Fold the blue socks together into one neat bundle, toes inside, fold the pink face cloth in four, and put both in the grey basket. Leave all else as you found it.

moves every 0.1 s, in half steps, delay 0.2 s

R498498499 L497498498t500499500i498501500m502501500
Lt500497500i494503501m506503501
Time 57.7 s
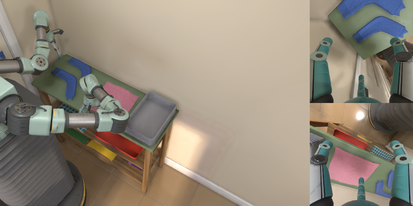C552 R437812476500600500418500557142t500418647i571541647m429541647e475744418 L360793575500600500582500443142t500582647i571459647m429459647e364759509

Lt500479506i480512506m520512506
Lt500470507i480512505m520512505
Lt500470506i480512504m520512504
Lt500478502i479512501m521512501
Lt500487500i480511500m520511500
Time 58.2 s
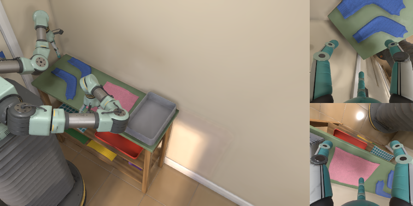C552 R437812476500600500418500557142t500418647i571541647m429541647e475744418 L360793575499600500582500443114t500565652i556468651m444468651e364759509

Lt500491498i483509498m517509498
Lt500491497i488507497m512507497
Lt500489496i492505497m508505497
Lt500488495i493504497m507504497
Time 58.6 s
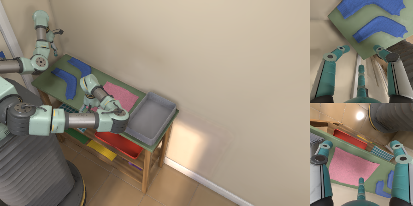C552 R437812476500600500418500557142t500418647i571541647m429541647e475744418 L360793575499600500582500443063t500542653i534480652m466480652e364759509

Lt500491496i495503497m505503497
hold
hold
hold
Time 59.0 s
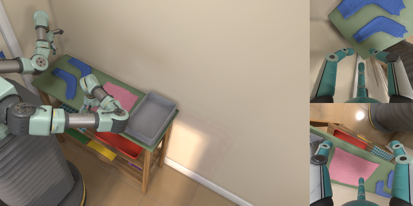C552 R437812476500600500418500557142t500418647i571541647m429541647e475744418 L360793575499600500582500443040t500528648i524486648m476486648e364759509

hold
hold
L496496500
L494494499
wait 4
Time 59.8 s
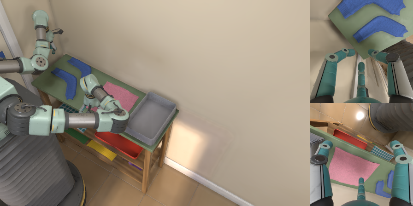C552 R437812476500600500418500557142t500418647i571541647m429541647e475744418 L359792575499600500582500443037t500527647i523487647m477487647e364759509

L498498499 B501497500
B502490501
R498496499 B505480502
B508470504
B511461504
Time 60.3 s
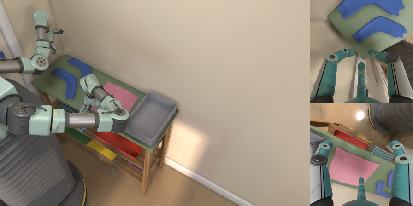C552 R438812476500600500418500557142t500418647i571541647m429541647e476744417 L360793575500600500582500443037t500527647i523487647m477487647e366759509

B513452505
B514445506
B516440507
B517437507
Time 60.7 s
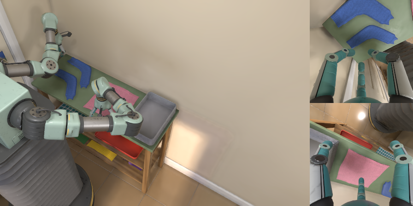C552 R454812472500600500417500556142t500418647i571541647m429541647e490744414 L375792569500600500583500444037t500527647i523487647m477487647e379759504

B517435507
R498498499 B517435507
B517436507
B516439507
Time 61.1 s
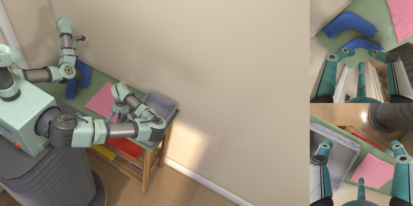C552 R478812465500600500416500554142t500418647i571541647m429541647e514744408 L397792561499600500584500446037t500527647i523487647m477487647e401759496

B514444506
B513451505
B511459504
B508468504
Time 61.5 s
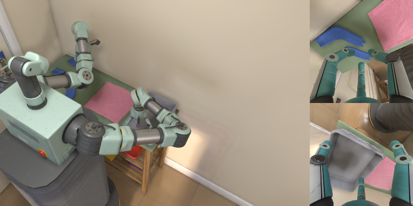C552 R501812459499600500415500552142t500418647i571541647m429541647e539744403 L419792553499600500585501448037t500527647i523487647m477487647e424759489

B505478503
B503488501
hold
hold
